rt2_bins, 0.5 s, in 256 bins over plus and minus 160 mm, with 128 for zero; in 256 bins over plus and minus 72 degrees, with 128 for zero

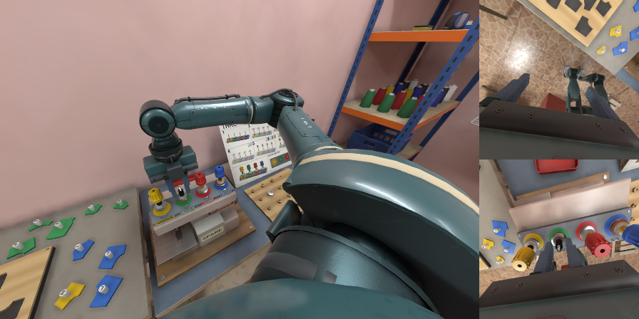R 401 -199 1004, -1 1 -100, -35 -94 0, 25. L 323 330 1112, 0 0 -100, 0 -100 0, 110. Base. Head -51 37. Camera 84 -67 1340, 50 -62 -60, -78 -63 0

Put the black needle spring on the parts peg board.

0 128 128 128 128 128 128 230 128 128 128 128 128 128 0 128 128 128 128 128
